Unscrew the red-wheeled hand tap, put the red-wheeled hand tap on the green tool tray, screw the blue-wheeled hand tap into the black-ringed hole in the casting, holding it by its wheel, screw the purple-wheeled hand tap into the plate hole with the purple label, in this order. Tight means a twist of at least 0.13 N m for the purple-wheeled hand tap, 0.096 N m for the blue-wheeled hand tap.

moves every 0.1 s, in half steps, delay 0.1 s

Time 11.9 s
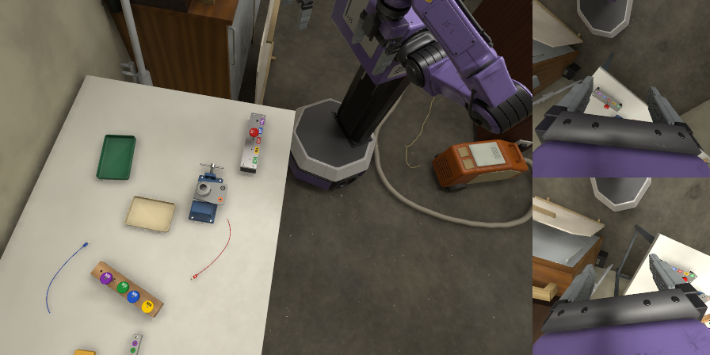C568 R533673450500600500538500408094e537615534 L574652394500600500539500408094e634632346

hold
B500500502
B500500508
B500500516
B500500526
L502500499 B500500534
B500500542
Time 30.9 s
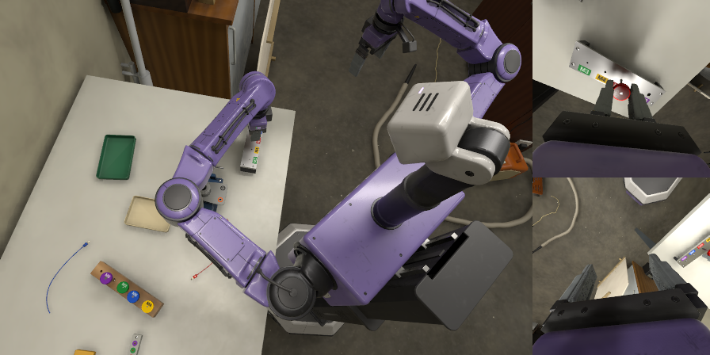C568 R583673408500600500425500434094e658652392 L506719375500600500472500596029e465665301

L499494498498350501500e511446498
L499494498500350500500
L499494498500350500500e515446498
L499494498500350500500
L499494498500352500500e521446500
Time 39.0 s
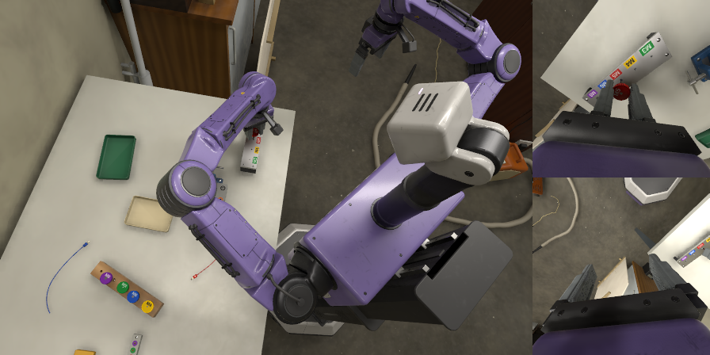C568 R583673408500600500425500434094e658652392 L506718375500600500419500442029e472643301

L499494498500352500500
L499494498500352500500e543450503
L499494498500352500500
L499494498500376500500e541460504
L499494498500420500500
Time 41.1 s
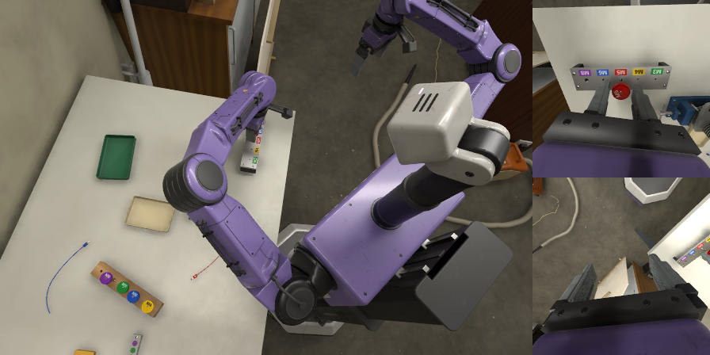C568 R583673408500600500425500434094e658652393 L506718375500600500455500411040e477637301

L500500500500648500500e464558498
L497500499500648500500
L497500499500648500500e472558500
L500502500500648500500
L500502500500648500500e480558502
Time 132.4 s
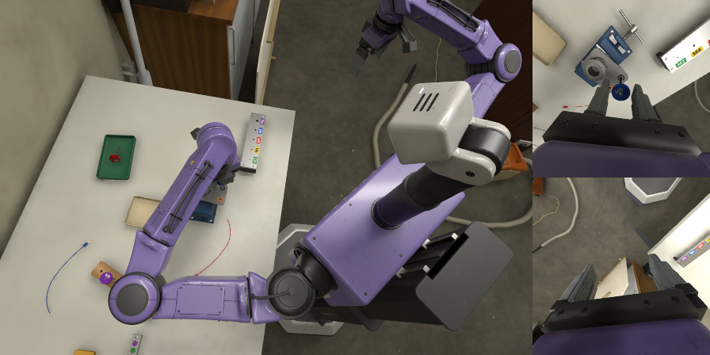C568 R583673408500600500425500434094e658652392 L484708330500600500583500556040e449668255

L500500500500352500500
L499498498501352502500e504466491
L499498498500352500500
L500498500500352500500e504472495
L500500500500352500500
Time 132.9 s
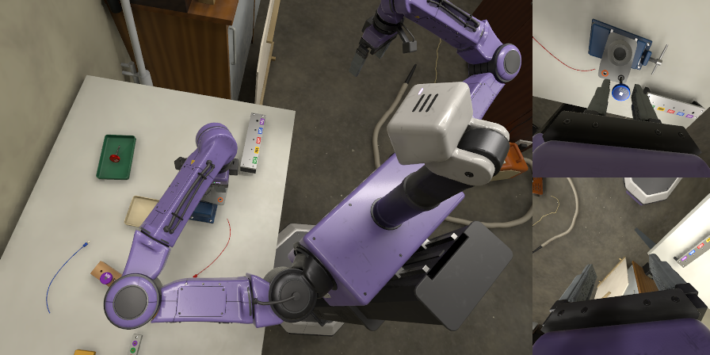C568 R583673408500600500425500434094e658652392 L484708330500600500494500600040e450661253

L500500500500352500500
L500500500500352500500e507468496
L500498500500352500500
L500498500500352500500
L500500500500352500500e510466497
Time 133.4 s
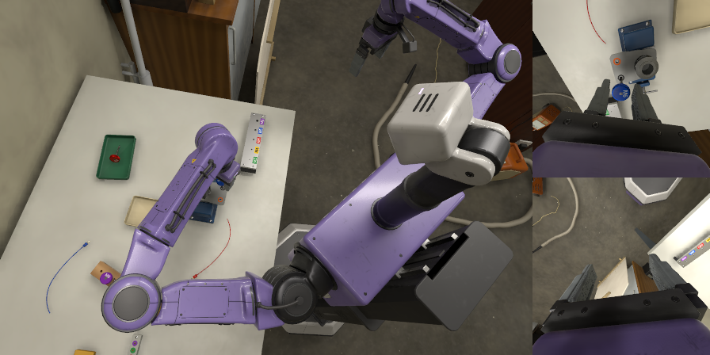C568 R583673408500600500425500434094e658652392 L484708330500600500411500545040e451654252

L500500500500352500500
L500500500500352500500e510470497
L500498500500352500500
L500500500500352500500e512466497
L500500500500352500500
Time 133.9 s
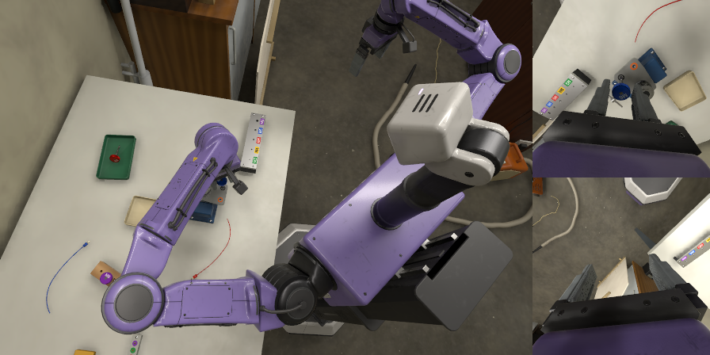C568 R583673408500600500425500434094e658652392 L484708330500600500416500445040e454647252

L500500500500350500500e514464496
L500498500500352500500
L500498500500358500500e517464497
L499500498500398500500
L500500500500442500484
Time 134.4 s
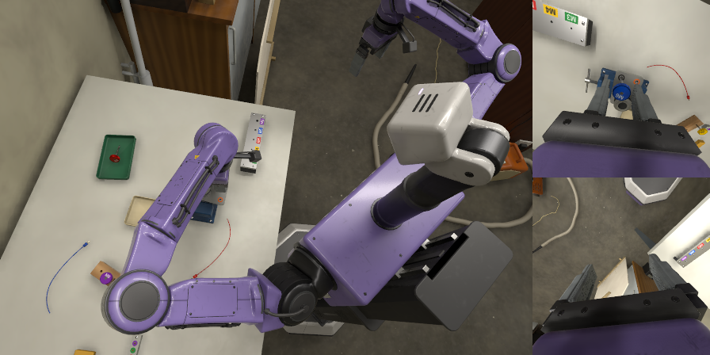C568 R583673408500600500425500434094e658652392 L484708330500600500505500400040e457639252

hold
L500500500
hold
L500500500501510502500
L500500500501548502493
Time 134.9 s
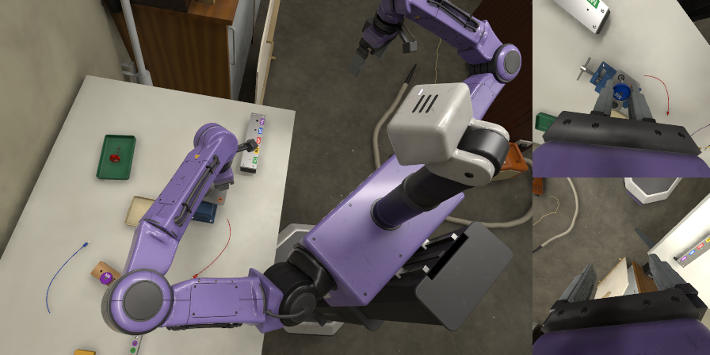C568 R583673408500600500425500434094e658652392 L484708330500600500530500405029e458637252

L500500500500592500504e486528499
L500500500500628500500
L500500500500642500500e479544500
L500500500500646500500
L500500500500648500500e482542501
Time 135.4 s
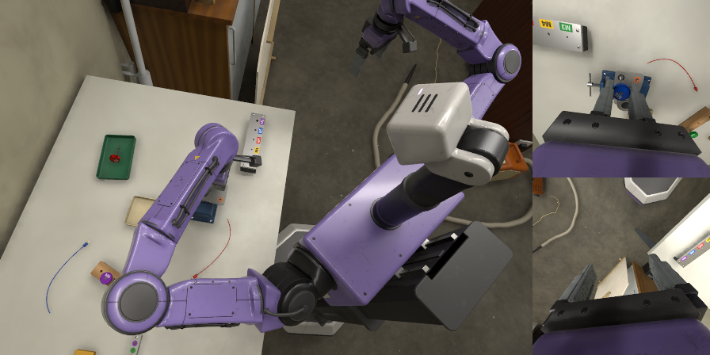C568 R583673408500600500425500434094e658652392 L484708330499600500471500404029e456642252

L500500500499648498500
L500500500499648498500e485540502
L500500500499648498500
L500500500500648500500
L500500500500648500500e490536503
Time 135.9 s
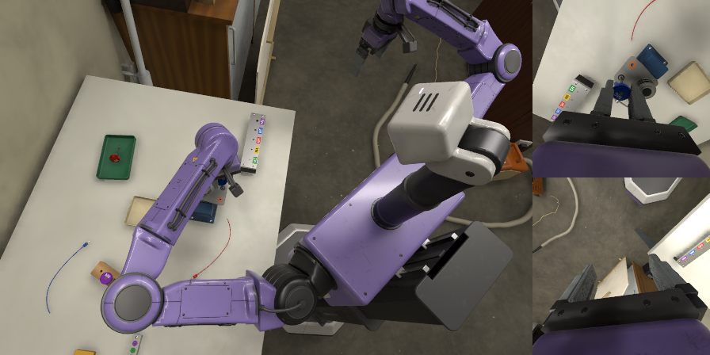C568 R583673408500600500425500434094e658652392 L484708330500600500403500477029e453650252

L500500500500648500500
L500500500500650500500
L500500500500650500500e492534502
L500500500500648500500
L500500500500648500500e492540502
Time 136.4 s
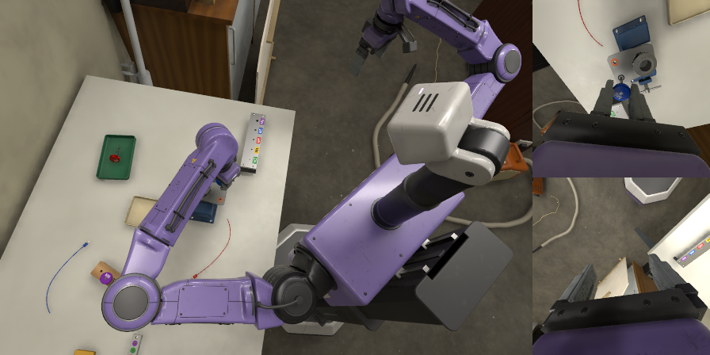C568 R583673408500600500425500434094e658652392 L484708330500600500431500573029e451656253

L500500500500648500500
L500500500500648500500e494542506
L500500500500648500500
L500500500500648500500
L500500500500648500500e498536508
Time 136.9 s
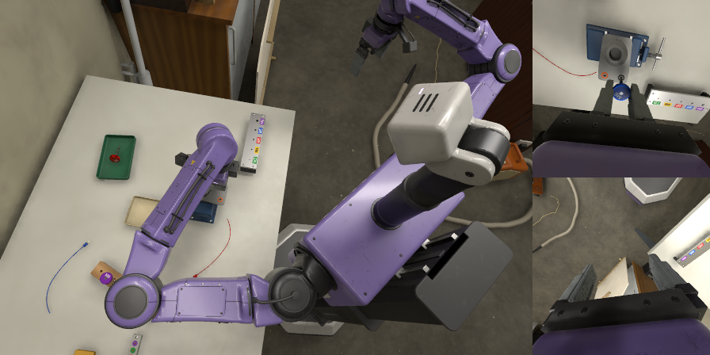C568 R583673408500600500425500434094e658652392 L484708330500600500528500596029e450664254

L500500500500648500500
L500500500500650500500
L500500500500650500500e501538509
L500500500500648500500
L500500500500648500500e502546511
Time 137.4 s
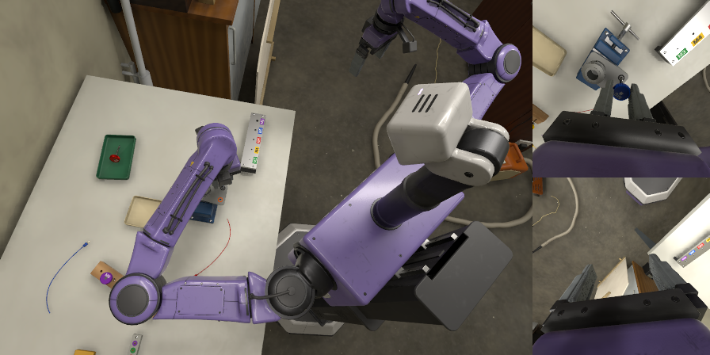C568 R583673408500600500425500434094e658652392 L484708330500600500597500524029e449671255

L500500500500648500500
L500500500500640500500
L500500500500602500500
hold
L500500500500522500500
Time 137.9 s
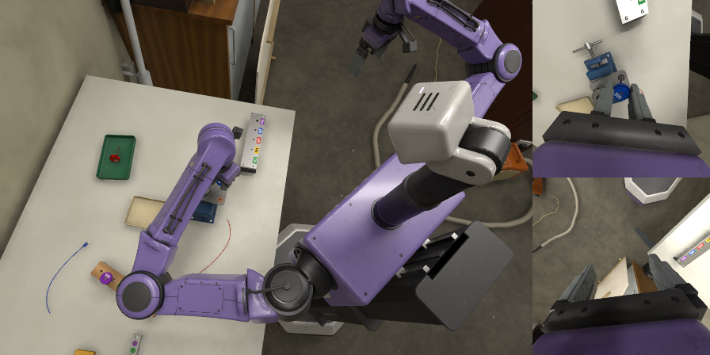C568 R583673408500600500425500434094e658652392 L484708330500600500574500432029e450679258

hold
hold
hold
L500500500500500500511
hold
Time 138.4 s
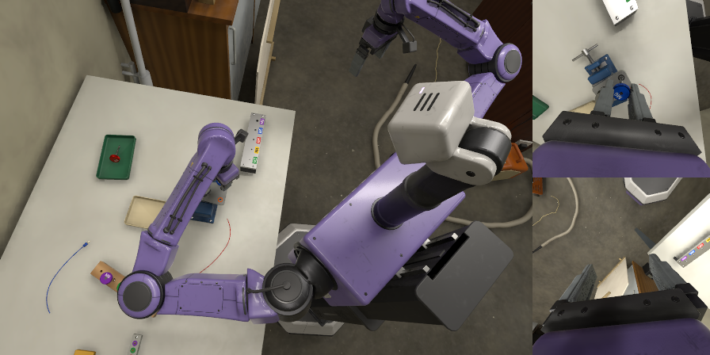C568 R583673408500600500425500434094e658652392 L484708330500600500567500425029e450679258

hold
hold
L500500500500474500500e499500498
L500500500500430500500
L500500500500388500500
L500498500500362500500e497462490
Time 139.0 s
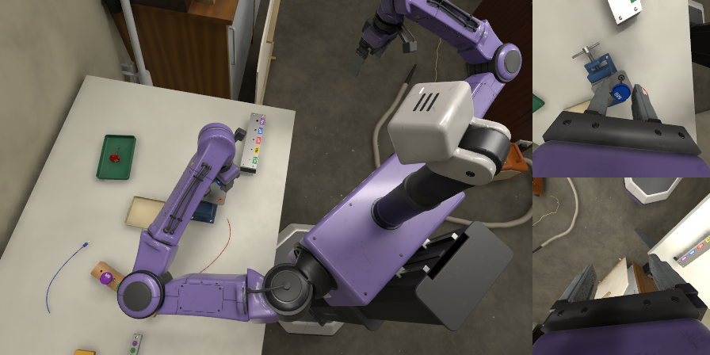C568 R583673408500600500425500434094e658652392 L484708330500600500575500434040e450679258

L500498500500354500500
L500498500502352499500
L500500500500352500500e499460487
L500500500500352500500
L500500500500352500500e501464490
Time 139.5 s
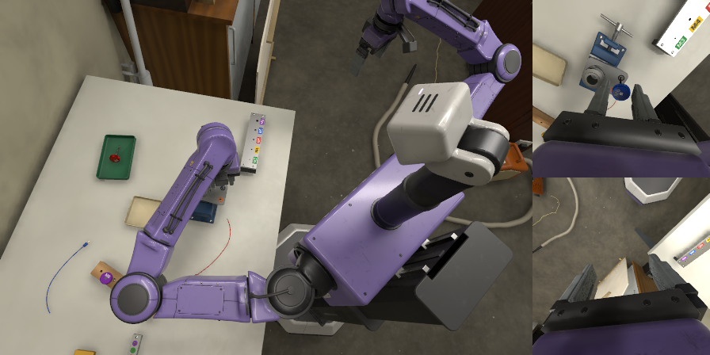C568 R583673408500600500425500434094e658652392 L484708330500600500596500527040e449671255

L500498500501352502500
L500500500501352502500e502468492
L500500500500352500500
L499500498500352500500e503472494
L500498500500352500500
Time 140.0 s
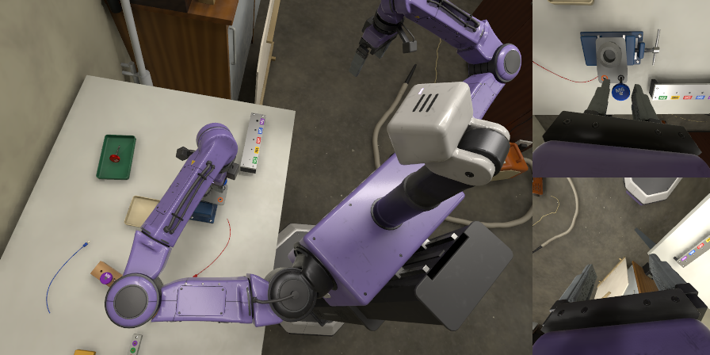C568 R583673408500600500425500434094e658652392 L484708330500600500525500597040e450663254

L500498500500352500500
L500500500500352500500e506468494
L500500500500352500500
L500500500500352500500e507470496
L500498500500352500500
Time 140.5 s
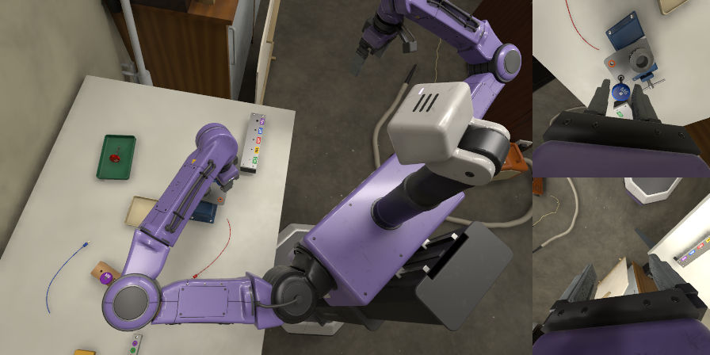C568 R583673408500600500425500434094e658652392 L484708330500600500429500570040e451657253

L500498500500352500500e508466493
L499500498500352500500
L500500500500352500500e509470495
L500500500500352500500
L500500500500350500500e512468500
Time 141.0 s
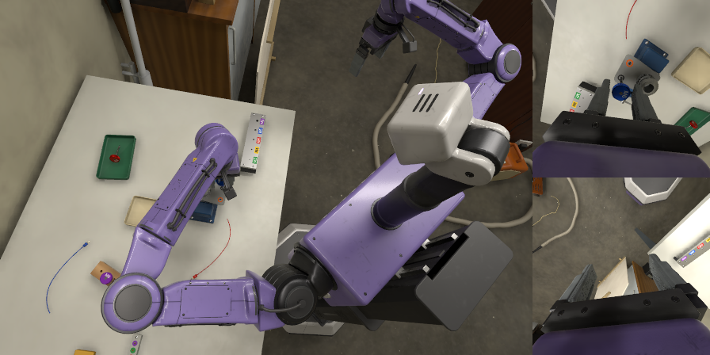C568 R583673408500600500425500434094e658652392 L484708330500600500403500474040e453649252

L500498500500350500500
L500500500500352500500e514464496
L500500500500352500500
L500500500500352500500e517462497
L500498500501376502500
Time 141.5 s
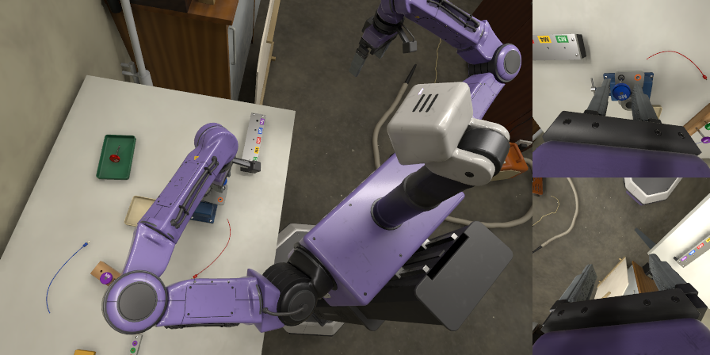C568 R583673408500600500425500434094e658652392 L484708330500600499474500403040e456642252

L500498500501422502500
L502500499500464500484
hold
L500500500
hold
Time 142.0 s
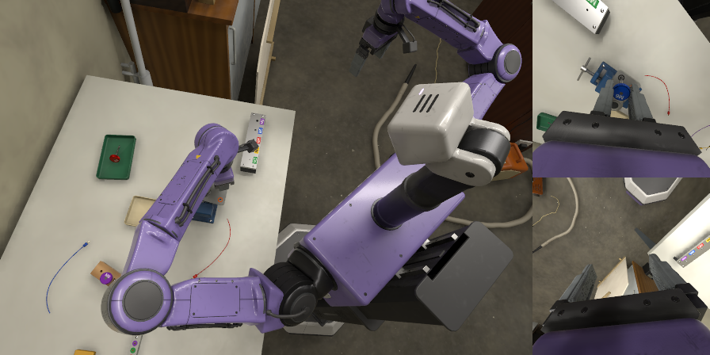C568 R583673408500600500425500434094e658652392 L484708330500600500529500404029e458637252

L500500500500526500493
L500500500500570500504e487524498
L500500500500612500500
L500500500500636500500e478544499
L500500500500646500500
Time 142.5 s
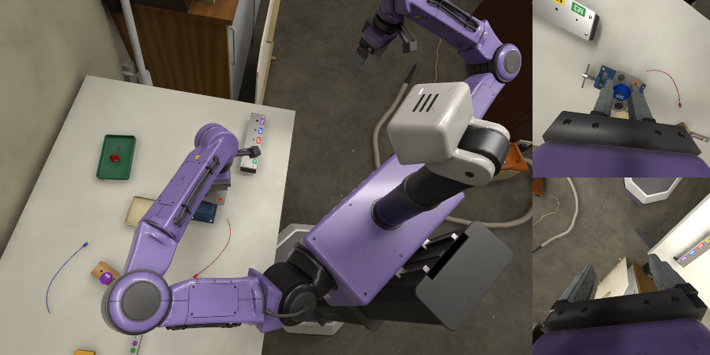C568 R583673408500600500425500434094e658652392 L484708330500600500500500400029e457640252

L500500500500648500500e482544501
L500500500500648500500
L500500500500648500500
L500500500500648500500e488538503
L500500500500648500500
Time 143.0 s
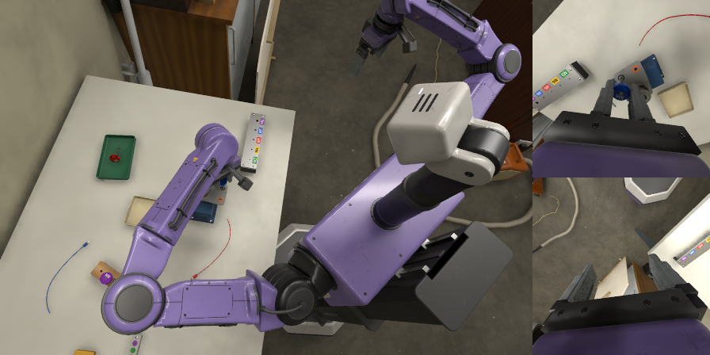C568 R583673408500600500425500434094e658652392 L484708330500600500415500448029e454648252

L500500500500648500500
L500500500500648500500e490536503
L500500500500648500500
L500500500500648500500e491538505
L500500500500648500500
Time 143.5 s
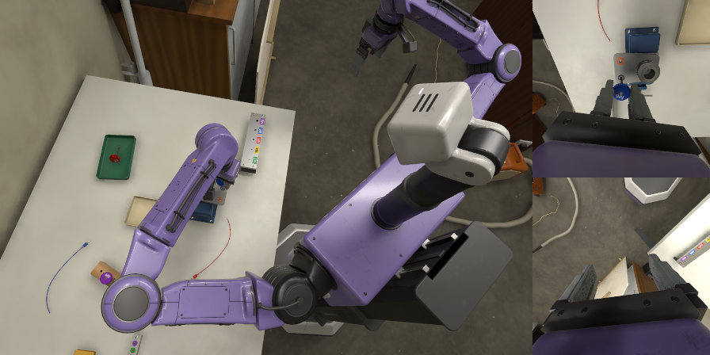C568 R583673408500600500425500434094e658652392 L484708330500600500412500548029e451655252

L500500500500650500500e493536504
L500500500500650500500
L500500500500648500500e495538507
L500500500500648500500
L500500500500648500500
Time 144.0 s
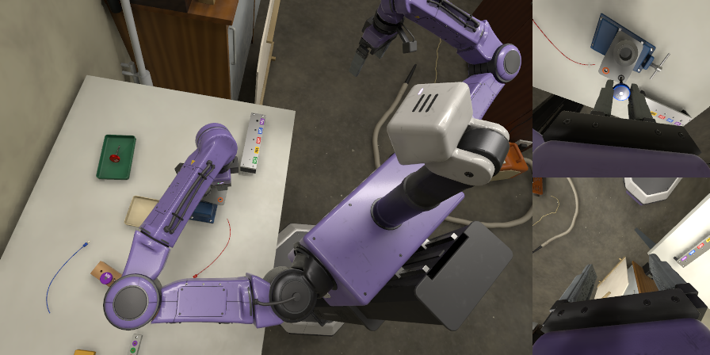C568 R583673408500600500425500434094e658652392 L484708330500600500497500600029e450662253

L500500500500648500500e496536505
L500500500500648500500
L500500500500648500500e497542511
L500500500500648500500
L500500500500648500500
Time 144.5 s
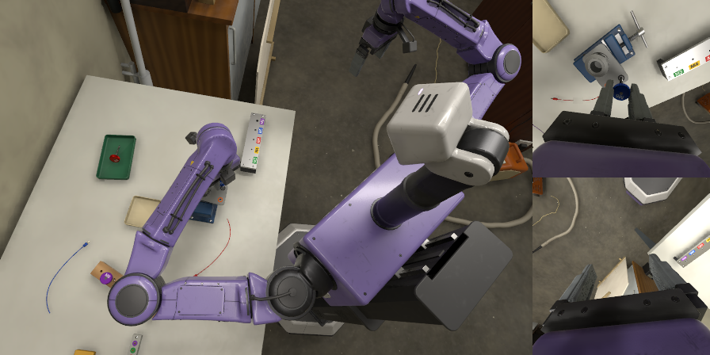C568 R583673408500600500425500434094e658652392 L484708330500600500585500553029e449669255

L500500500500648500500e501542509
L500500500500650500500
L500500500500650500500
L500500500500624500500
L500500500500578500500
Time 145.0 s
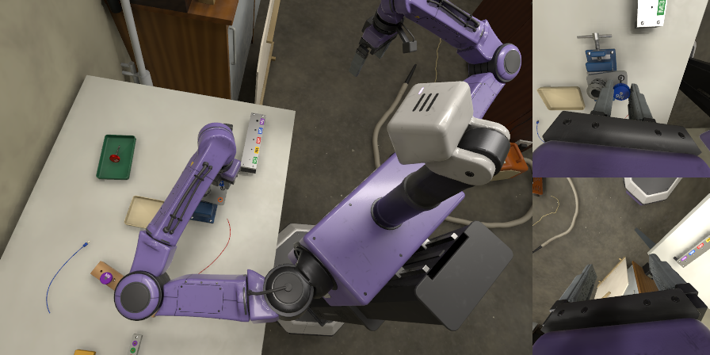C568 R583673408500600500425500434094e658652392 L484708330500600500588500453029e450677257

hold
hold
hold
hold
L500500500500500500511
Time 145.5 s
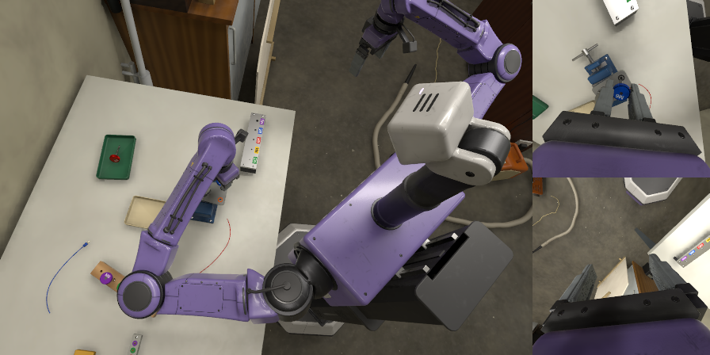C568 R583673408500600500425500434094e658652392 L484708330499600500567500426029e450679258

hold
L500500500502492499500
L500500500502454499500e500494496
L500500500500410500500
L500500500500374500500e497466490
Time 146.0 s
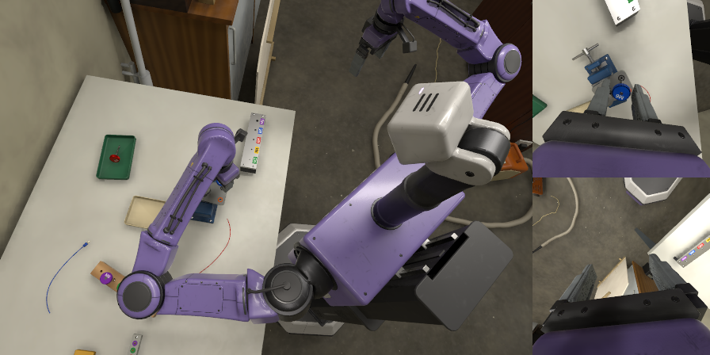C568 R583673408500600500425500434094e658652392 L484708330500600500571500430040e450679258

L500500500500358500500
L499500498500352500500e497462488
L499500498500352500500
L500500500502352499500
L500500500500352500500e500462488
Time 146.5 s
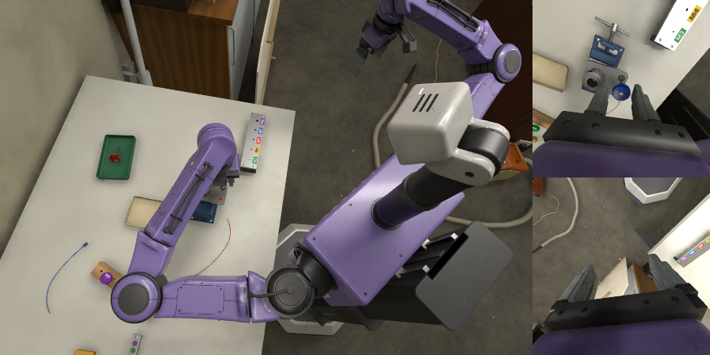C568 R583673408500600500425500434094e658652392 L484708330500600500599500517040e449672256

L500498500500352500500
L500498500500352500500e502466492
L500498500500352500500
L500500500500352500500e503470494
L500500500500350500500
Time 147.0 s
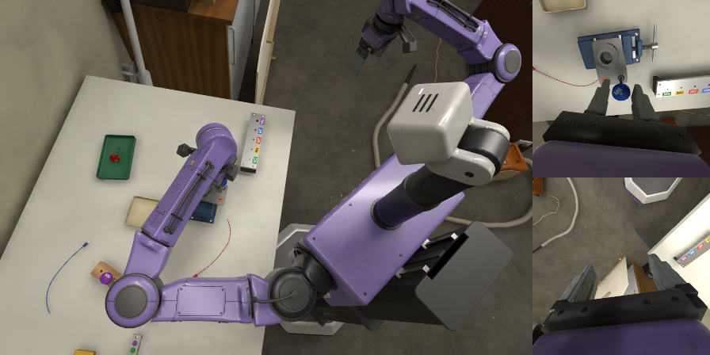C568 R583673408500600500425500434094e658652392 L484708330500600500535500594040e450664254

L500500500500350500500e504472495
L500500500500352500500
L500500500500352500500
L500498500500352500500e507468496
L500498500500352500500
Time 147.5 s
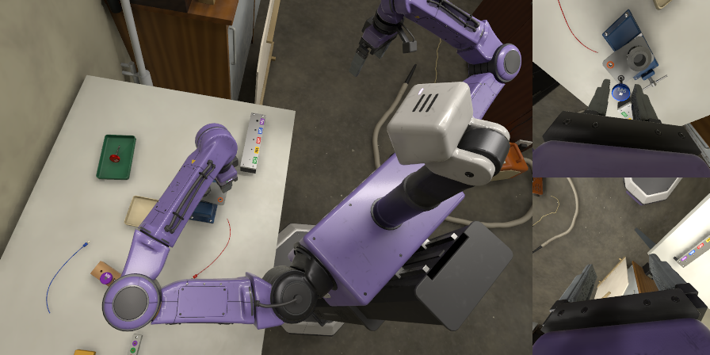C568 R583673408500600500425500434094e658652392 L484708330500600500436500577040e451657253

L500498500500352500500
L500500500500352500500e508470498
L500500500500352500500
L502500499500352500500
L500500500500352500500e512464497
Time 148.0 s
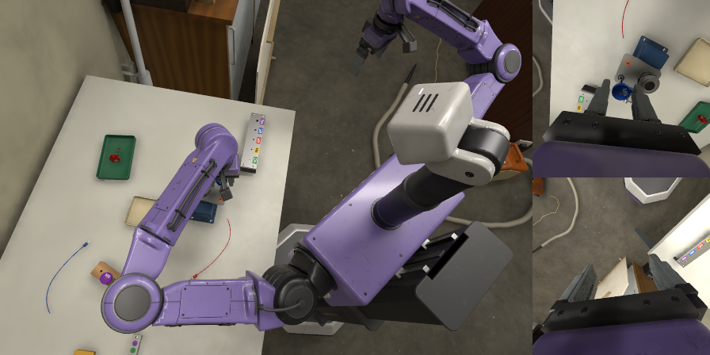C568 R583673408500600500425500434094e658652392 L484708330500600500401500484040e453650252

L500500500500352500500
L500500500500352500500e512466497
L500498500500352500500
L500498500500352500500e517460497
L500500500500358500500
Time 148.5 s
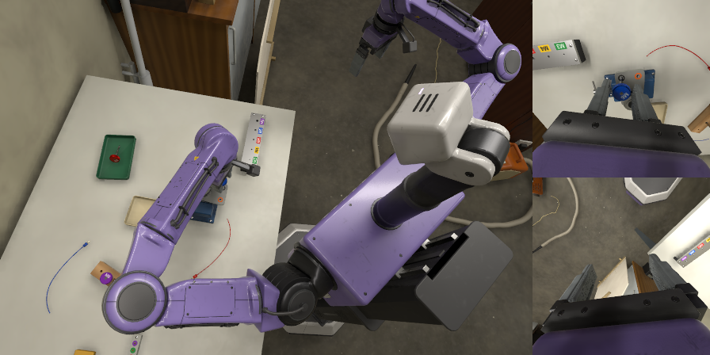C568 R583673408500600500425500434094e658652392 L484708330500600500464500407040e455643252

L500500500500398500500e512474497
L500500500500442500484
hold
L499500498
hold
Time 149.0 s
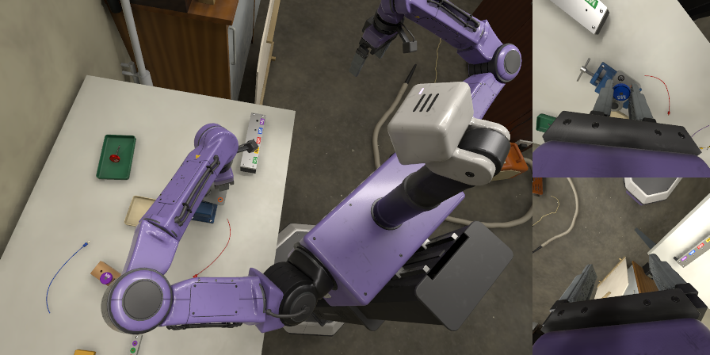C568 R583673408500600500425500434094e658652392 L484708330500600500529500404029e458637252

L500500500501508502500
L500500500501548502493
L500500500500592500504e486530499
L500500500500628500500
L500500500500642500500
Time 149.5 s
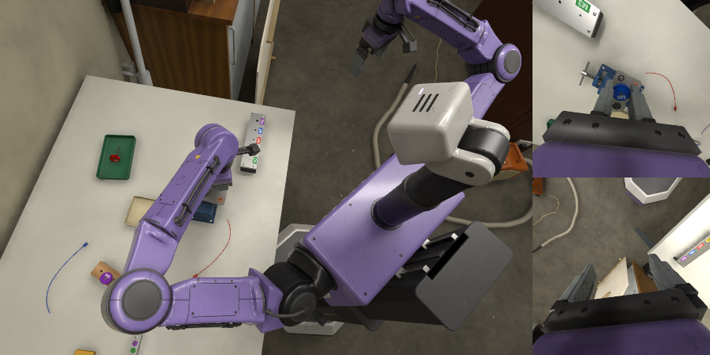C568 R583673408500600500425500434094e658652392 L484708330500600500510500400029e457639252

L500500500502648499500e482542497
L500500500500648500500
L500500500500648500500e482546501
L500500500500648500500
L500500500499648498500
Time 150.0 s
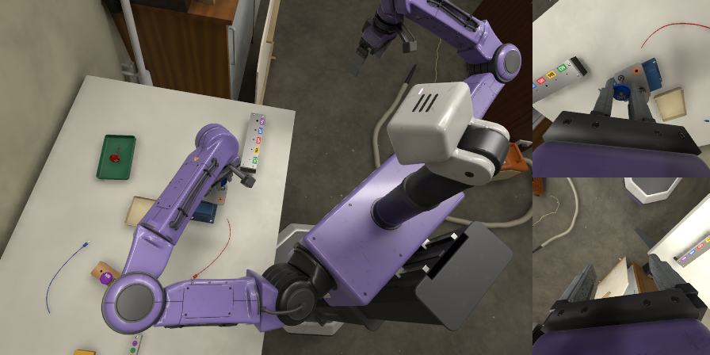C568 R583673408500600500425500434094e658652392 L484708330499600500420500440029e454647252

L500500500499648498500e489534502
L500500500500648500500
L500500500500648500500e490538503
L500500500500648500500
L500500500500648500500e492538507
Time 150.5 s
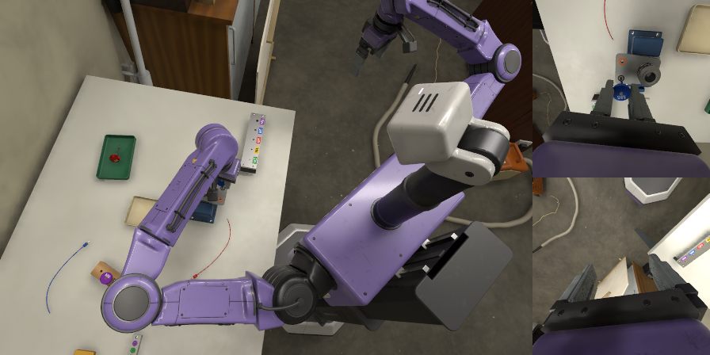C568 R583673408500600500425500434094e658652392 L484708330500600500408500538029e452654252

L500500500500650500500
L500500500500650500500
L500500500500650500500e495538507
L500500500500648500500
L500500500500648500500
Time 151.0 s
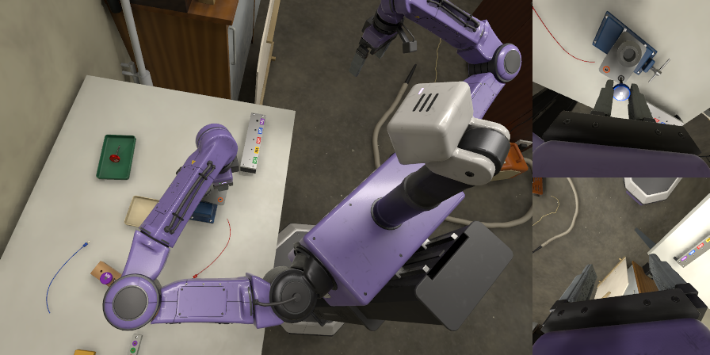C568 R583673408500600500425500434094e658652392 L484708330500600500487500599029e450661253

L500500500500648500500e497534506
L500500500500648500500
L500500500500648500500e498536508
L500500500500648500500
Re498500501 L500500500500648500500e499542510
